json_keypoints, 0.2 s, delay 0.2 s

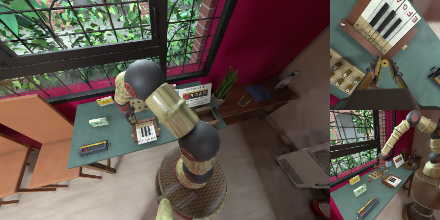R 537 175 77, 0 0 -100, -54 84 0, 25. Base. Camera 39 159 905, 47 -26 -84, -48 -88 0
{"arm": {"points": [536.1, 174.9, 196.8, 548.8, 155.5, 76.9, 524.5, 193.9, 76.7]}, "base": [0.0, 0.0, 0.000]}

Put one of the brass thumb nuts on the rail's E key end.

{"arm": {"points": [535.7, 175.1, 196.5, 559.4, 155.3, 76.7, 512.8, 193.9, 76.4]}, "base": [-0.1, -0.1, 0.000]}
